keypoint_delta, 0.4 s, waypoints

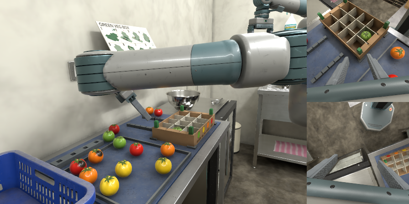R 548 24 1044, 0 100 0, -89 0 -45, 128. L -49 275 851, 55 81 19, 34 0 -94, 58. Base. Camera 405, -1 24 97, 100 5 0

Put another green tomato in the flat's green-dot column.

R500500500 L334531494488511517467511508 B500500500
